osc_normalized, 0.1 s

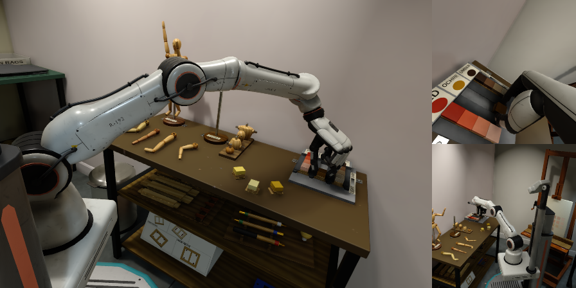R 317 -775 45, 1 0 -100, -55 -84 0, 14, tips 21 40 177, 23 87 178, 10 64 89, -14 61 79, -31 60 72. Base. Camera -404 -333 450, 90 -7 -43, -3 -99 11

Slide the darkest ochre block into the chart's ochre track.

[0.001, 0.000, 0.021, 0.000, 0.000, 0.000, 0.74, 0.000, -0.013, 0.003, -0.003, 0.019, 0.002, 0.000, -0.003, 0.006, 0.000, 0.000, 0.000, -0.002, -0.003, 0.006, 0.000, 0.000, 0.000]
